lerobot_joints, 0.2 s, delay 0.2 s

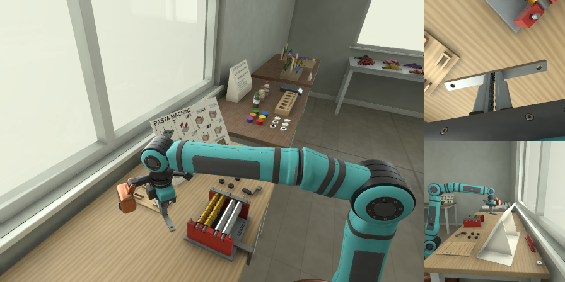R joints -11 6 91 0 82 -45, 711 120 117, 0 0 -100, -83 56 -1, 5. Base. Camera 358 576 740, 34 -78 -53, -90 -43 6
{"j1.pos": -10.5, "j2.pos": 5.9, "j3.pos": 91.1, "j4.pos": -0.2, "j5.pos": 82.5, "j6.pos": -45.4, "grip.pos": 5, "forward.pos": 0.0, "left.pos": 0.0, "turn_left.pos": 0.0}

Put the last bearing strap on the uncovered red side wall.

{"j1.pos": -11.6, "j2.pos": -3.5, "j3.pos": 98.1, "j4.pos": 0.1, "j5.pos": 85.2, "j6.pos": -66.2, "grip.pos": 0, "forward.pos": 0.0, "left.pos": 0.0, "turn_left.pos": 0.0}
